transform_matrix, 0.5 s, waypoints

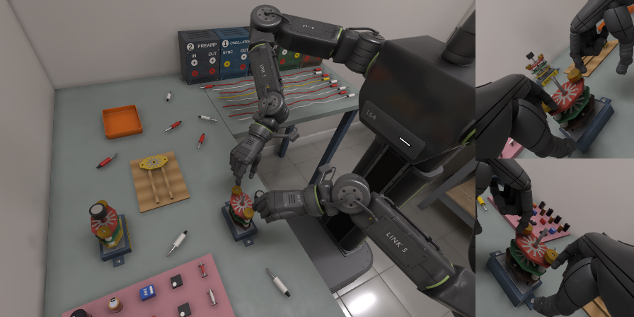R 513 -66 106, 18 24 -95, 89 37 26, 29, tips 13 9 104, 13 65 106, 5 37 62, -8 33 55, -18 33 50. L 505 37 105, 17 -25 -95, -89 38 -26, 29, tips 12 -10 104, 13 -67 105, 5 -36 63, -8 -34 56, -18 -33 50. Base. Camera 741 267 619, -35 -58 -73, -90 42 9
right matrix: -0.414 0.893 0.179 0.513 0.897 0.367 0.245 -0.066 0.153 0.262 -0.953 0.106; gripper: 0.029; thumb: 0.013 0.009 0.104; index: 0.013 0.065 0.106; middle: 0.005 0.037 0.062; ring: -0.008 0.033 0.055; little: -0.018 0.033 0.050
left matrix: -0.423 -0.889 0.173 0.505 -0.892 0.376 -0.250 0.037 0.157 -0.260 -0.953 0.105; gripper: 0.029; thumb: 0.012 -0.010 0.104; index: 0.013 -0.067 0.105; middle: 0.005 -0.036 0.063; ring: -0.008 -0.034 0.056; little: -0.018 -0.033 0.050
base: 0.000 0.000 0.000

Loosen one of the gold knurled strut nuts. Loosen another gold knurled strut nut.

right matrix: -0.412 0.894 0.177 0.531 0.898 0.366 0.245 -0.048 0.154 0.260 -0.953 0.105; gripper: 0.032; thumb: 0.013 0.010 0.104; index: 0.013 0.071 0.105; middle: 0.005 0.037 0.063
left matrix: -0.423 -0.890 0.171 0.532 -0.892 0.377 -0.249 0.036 0.157 -0.258 -0.953 0.105; gripper: 0.031; index: 0.013 -0.070 0.105; ring: -0.009 -0.034 0.055; little: -0.018 -0.033 0.049
